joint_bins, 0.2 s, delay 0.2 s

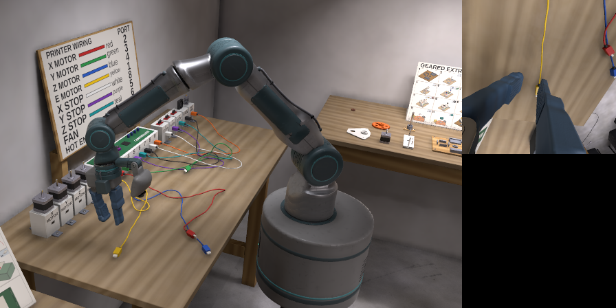R joints -33 39 88 5 61 -61, 507 329 923, -16 0 -99, -99 0 16, 30. Torso joints 143. Base. Camera -115 1342 1701, 26 -86 -43, -94 -33 7

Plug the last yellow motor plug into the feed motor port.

121 130 127 127 127 115 93 128 128 128 128
